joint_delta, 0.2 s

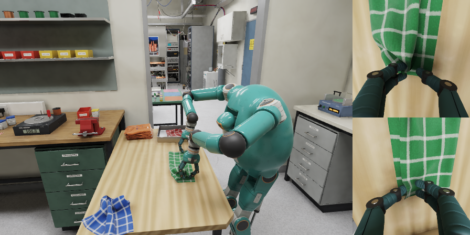R joints 76 55 -84 126 58 -78 97, 367 -140 25, 21 -1 -98, 98 -7 21, 16, tips 0 -18 146, 12 16 147, -12 16 147. L joints 76 57 -84 120 -119 72 -99, 404 145 26, 21 -3 -98, -97 8 -21, 18, tips 0 19 146, 12 -17 146, -12 -16 147. Torso joints 479. Base. Camera 564 1052 668, -11 -94 -32, -99 12 -2

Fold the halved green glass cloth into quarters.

R500500500502500499501506t500497500i500503500m500503500 L499503500507499502504509t500505500i500495500m500494500 B500500500
